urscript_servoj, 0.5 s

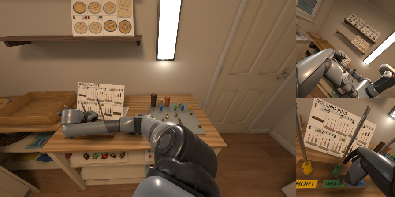R joints 40 42 -42 83 16 -97 121, 673 -341 127, 27 -1 -96, 11 -99 4, 22, tips 16 20 124, 26 73 125, 6 44 74, -13 40 66. L joints 16 60 68 114 -38 102 -105, 170 294 632, -27 -93 -24, -96 28 -1, 96, tips 17 13 122, 29 -106 123, 6 -107 125, -18 -107 121. Torso joints 668. Base. Head -62 34. Camera 92 -78 662, 39 -73 -56, -88 -47 0
servoj([0.6969, 0.7334, -0.7385, 1.4458, 0.2734, -1.6877, 2.1158]) # right
rq_move(197) # right
set_thumb([0.016, 0.020, 0.124]) # right
set_index([0.026, 0.073, 0.125]) # right
set_middle([0.006, 0.044, 0.074]) # right
set_ring([-0.013, 0.040, 0.066]) # right
servoj([0.2841, 1.0386, 1.1845, 1.9920, -0.6719, 1.7820, -1.8287]) # left
rq_move(0) # left
set_thumb([0.017, 0.013, 0.122]) # left
set_index([0.029, -0.106, 0.123]) # left
set_middle([0.006, -0.107, 0.125]) # left
set_ring([-0.018, -0.107, 0.121]) # left
set_torso([0.668])
set_base([0.000, 0.000, 0.0000])
set_head([-1.0824, 0.5933])

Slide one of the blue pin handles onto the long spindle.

servoj([0.4613, 0.8068, -0.7084, 1.8926, 0.2209, -1.8453, 2.2608]) # right
rq_move(196) # right
set_middle([0.006, 0.044, 0.075]) # right
set_ring([-0.013, 0.040, 0.067]) # right
servoj([0.2837, 1.0372, 1.1845, 1.9921, -0.6724, 1.7828, -1.8294]) # left
set_base([0.000, 0.000, -0.0003])
set_head([-1.0803, 0.5935])
